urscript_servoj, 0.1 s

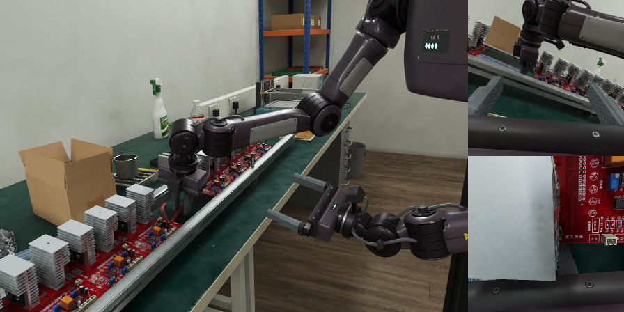R joints 29 12 -15 63 20 -89 -59, 601 -327 21, 5 -29 -95, -73 65 -23, 21. L joints -9 13 -43 88 -8 27 -159, 406 -127 97, 60 -78 17, -78 -53 34, 110. Torso joints 730. Camera 745 524 428, -31 -90 -31, -94 34 -4
servoj([0.5132, 0.2047, -0.2535, 1.1044, 0.3442, -1.5590, -1.0364]) # right
rq_move(206) # right
servoj([-0.1484, 0.2186, -0.7559, 1.5356, -0.1394, 0.4753, -2.7789]) # left
rq_move(0) # left
set_torso([0.730])

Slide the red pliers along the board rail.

servoj([0.5231, 0.1982, -0.2482, 1.0741, 0.3368, -1.5517, -1.0374]) # right
servoj([-0.1475, 0.2179, -0.7558, 1.5341, -0.1395, 0.4755, -2.7787]) # left
